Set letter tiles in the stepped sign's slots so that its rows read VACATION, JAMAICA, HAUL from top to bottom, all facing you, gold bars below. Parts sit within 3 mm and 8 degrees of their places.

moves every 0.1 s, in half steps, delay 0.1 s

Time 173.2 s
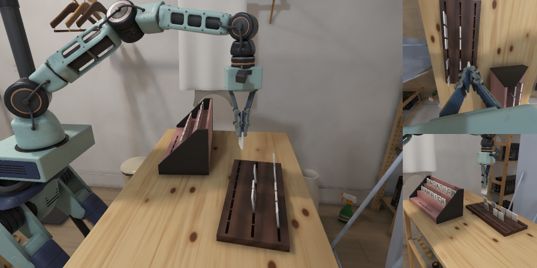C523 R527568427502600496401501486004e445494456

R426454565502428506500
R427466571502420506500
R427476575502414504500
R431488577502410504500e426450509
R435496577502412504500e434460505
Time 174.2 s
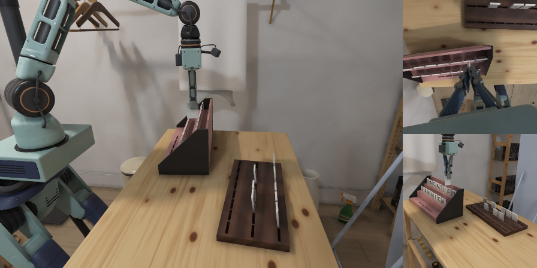C523 R491560467501600500515500401004e408464461

R452532590504414500500
R456536589504416500500e487500513
R460542589502420500500
R460548591502426500500
R466552589502432498500
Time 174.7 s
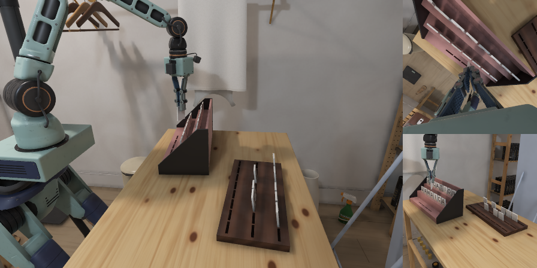C523 R478570491500600501582501442004e403463463

R472556584504442498500
R475562578504450500500
R480566564502462500500
R487566547502472498500
R494558527504482498500
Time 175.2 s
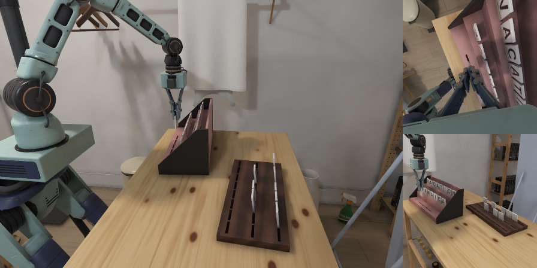C523 R471587512500600502599501486004e407469472

R497548510502492500500
R500532502502498500500
R500520500e501506510
R500508498500500500500
hold
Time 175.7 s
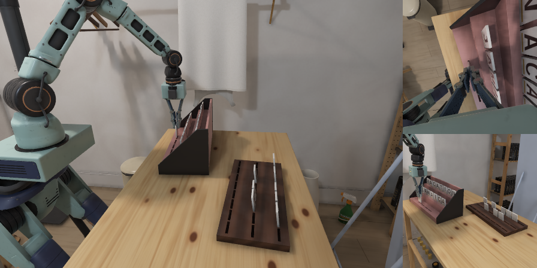C523 R470597514500600504600500493004e410473476

hold
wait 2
R500504500500500498500
R500510500
R500516500
R500518500
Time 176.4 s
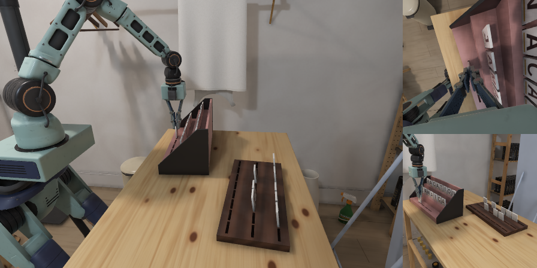C523 R470598514501600503600499493004e410473477

R500520500
R500518502
R500510502
hold
R500500500
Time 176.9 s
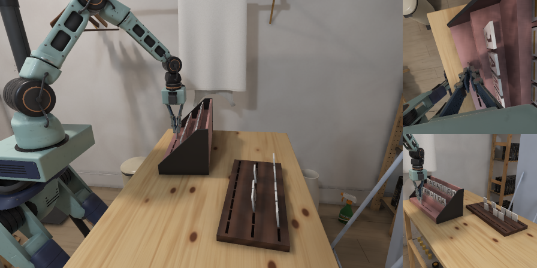C523 R470602514501600503600499493004e412475478

hold
R500500500500500500510
R500500500500500500509
hold
hold
hold
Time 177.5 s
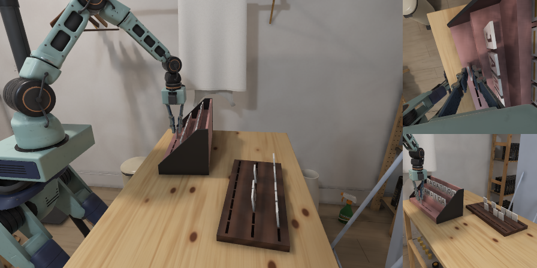C523 R470603514501600503600499493015e412475478

hold
R500498500
R500488500
R500476500
R500458500
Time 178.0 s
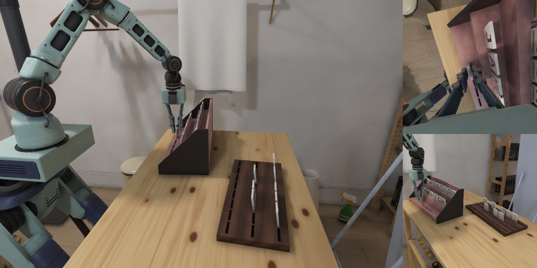C523 R470602514501600503600499493015e411475478

R504440496500504498500
R515422483500514498500
R528412468500526500500
R543420455498540502500
R556434442498550500500
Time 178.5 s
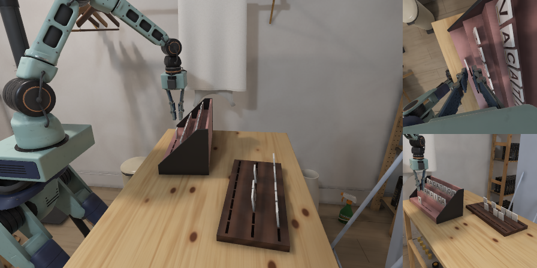C523 R473584511503600504598498482015e406468471

R563448433498560500500e505500492
R567460427500570498500e514506499
R571472427500578498500e522510502
R573482423500582498500e530516506
R573490425500586496500e533522508
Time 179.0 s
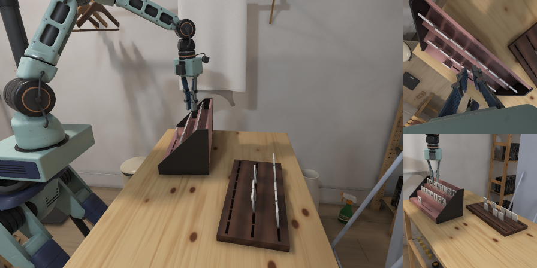C523 R491570493505600502571498430015e409468469

R571494427502586494500e537526507
R569500427504588494500e541528509
R569504427504588494534
R569510429504588494500
R569512429504586494500
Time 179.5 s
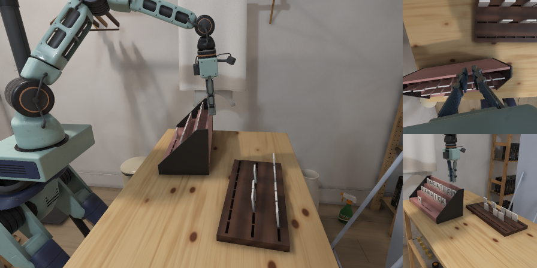C523 R511568473509600498496499400015e420476471

R569516427505588492500
R569520427505586490500
R571524425507586489500
R571530427507584491500e561562482
R571534425507580489500e560564476
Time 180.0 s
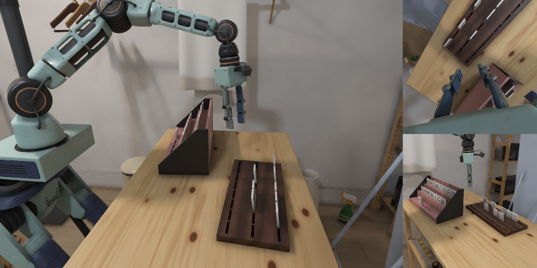C523 R530573453512599495424506435049e436488469

R569538427507574489500e558564466
R567542427507568489500
R563548433507560491500
R556552444505548492500
R543552455503536492500
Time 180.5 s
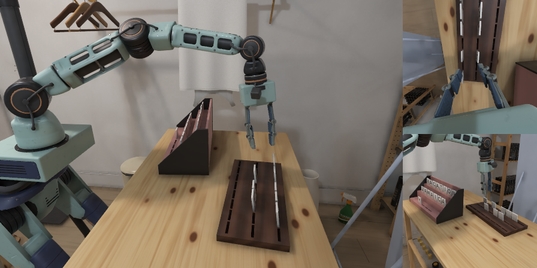C523 R549584433515599492401515499049e453508457

R528548472504526494500
R517542485504516496500
R508530493500508496500
R504518500
R500508502
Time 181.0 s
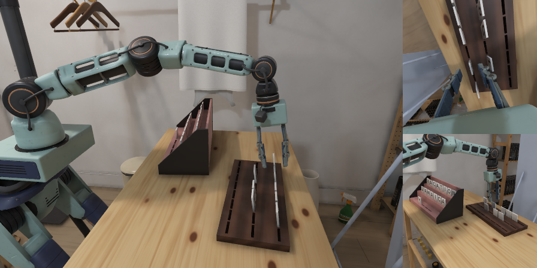C523 R556597426517598492404518521049e458519451

hold
hold
hold
hold
R502510500502500500500
R502520498
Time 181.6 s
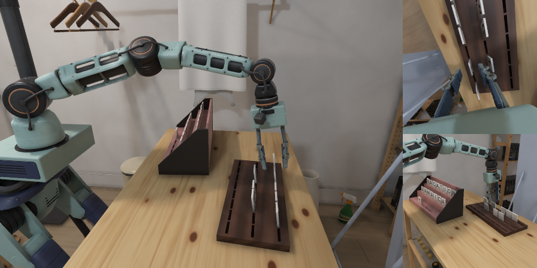C523 R556598426518598491404519521049e458519451

R502528498
R500528502
R500522502
R500514500500498500460
R500506500500498500460
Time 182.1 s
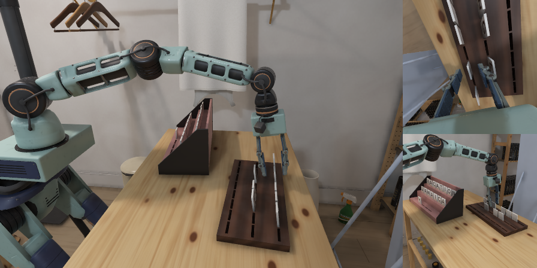C523 R556604426518598492404519521049e459522451

R500502500500500500460
R500500500500500500463
hold
hold
hold
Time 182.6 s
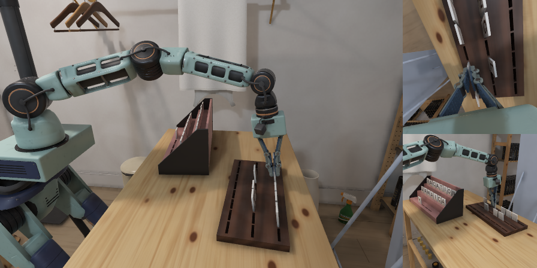C523 R556605426518598492404519520004e459522451

hold
hold
R498498500
R498494500
R496486500
R496474500
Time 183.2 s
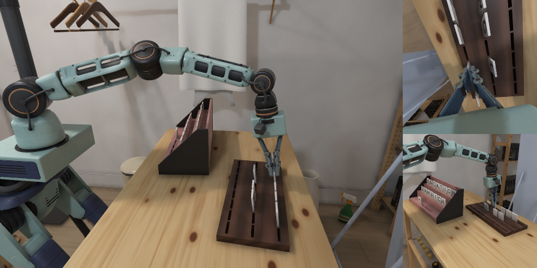C523 R556604426518598492404519520004e459522451

R494456504500496500500
R490440507498492502500
R479424518496482504500e479458520
R468416528496472504500e472444530
R455414541496462506500e461434537
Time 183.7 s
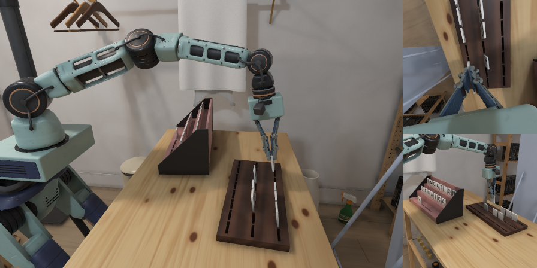C523 R552589429517598493402518510004e456513454

R445422548494454506500
R440434554493444509500
R434440561491434511500
R432448563491426511500
R430454565493420511500
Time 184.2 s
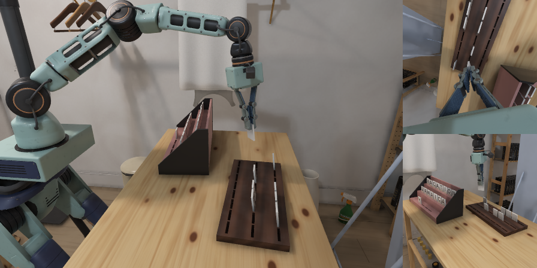C523 R536569443515599494410511459004e442493464

R428460565493416511500
R430468563493416511500
R432474563493414509500e442454506
R432480563495412508500e444458502
R432486561495414508500e450462496
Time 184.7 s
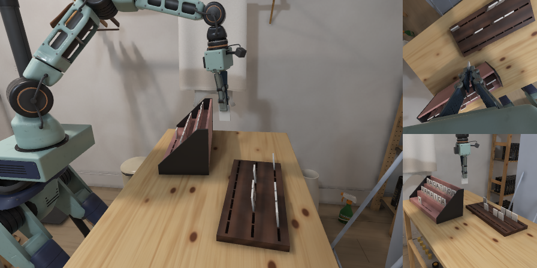C523 R517560460511599497467501406004e424477468

R434490561497414508500e451464491
R432496561496414506500e455468489
R432502561496414506500e457472487
R430510565498414506500e461476487
R428518565500414506500e465478486
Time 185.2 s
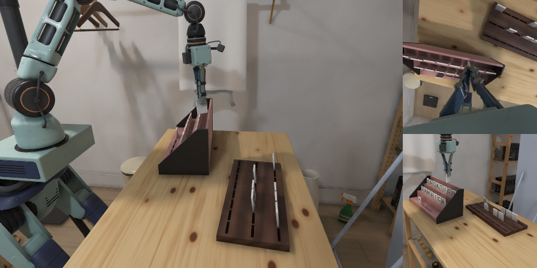C523 R498559477506600500547497412004e410467465

R428528565500418504500e469484490
R428538565500422504500
R432552561500430504500
R440562556502440502500
R449574548502452502500
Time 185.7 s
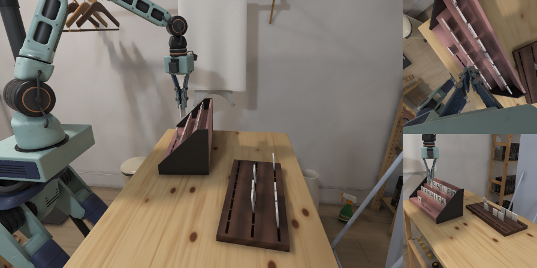C523 R479570494502600503594499465004e403463463

R457582539502464500500
R472580526502476500500
R483574515502484500500
R492562507502490502500
R496548502502494500500e515516519
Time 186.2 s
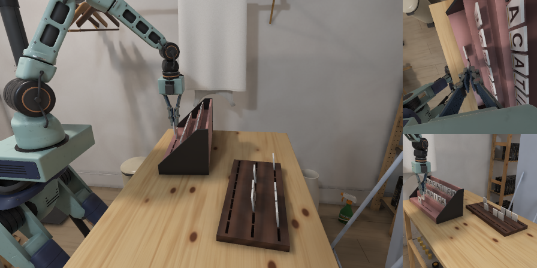C523 R470591502500600504600500492004e406467468

R500530500
R500518500500500500500
R500510500
hold
hold
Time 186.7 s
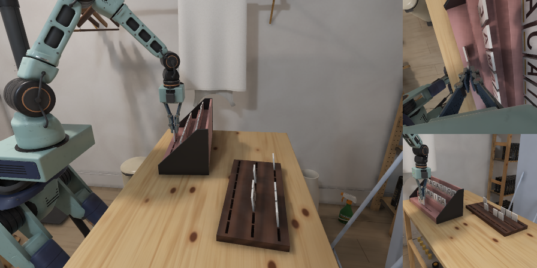C523 R470597502500600504600500494004e409470472

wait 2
R498504500500500498500
R498508500
R500514500502502498500
R500518500
R500518500
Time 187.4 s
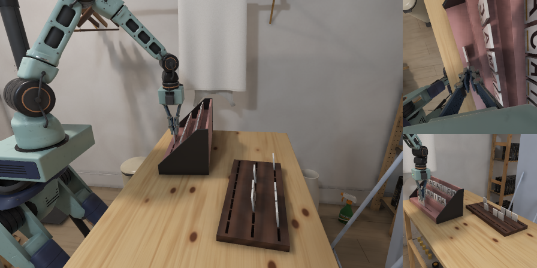C523 R469600502501600505600499493004e409470472

R500516500
R500512500
hold
hold
hold
R500500500500500500510
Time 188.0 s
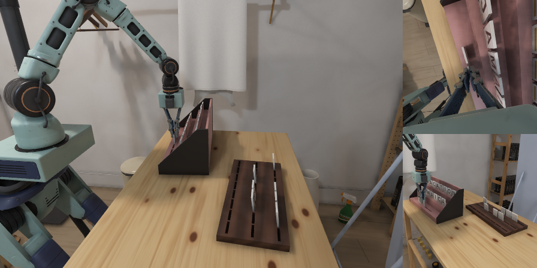C523 R469603502502600505600499493004e411471473

R500500500500500500509
hold
hold
R500498500
hold
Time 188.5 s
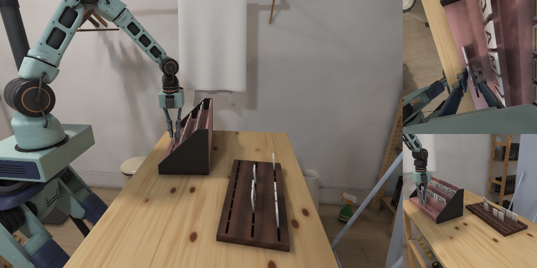C523 R469603502501600505600499493015e411471473

R500492500
R500484500
R500468498
R502446498500502500500
R509426489500510500500
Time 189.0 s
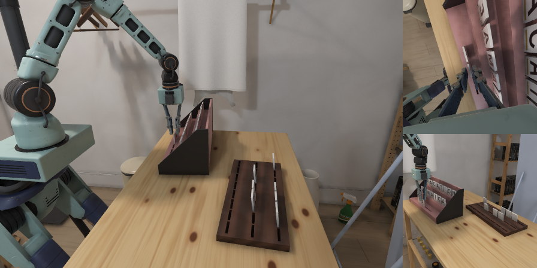C523 R469597502502600505600499492015e409469471

R520414474498520500500
R533416458498532502500
R548428442498544502500e491488481
R557442430498554500500e501496490
R563454423498564500500
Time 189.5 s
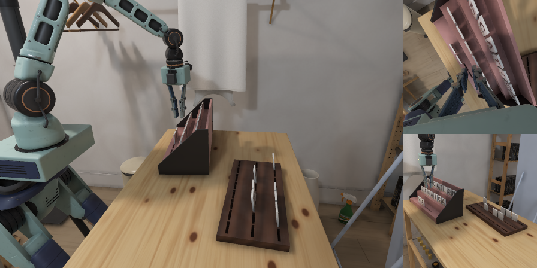C523 R478576491503600504593499464015e403464464

R566466417500574500500
R568476417500580498500
R568484417500582498500
R568492415500586498500e541526513
R568500415502586498500e545530515
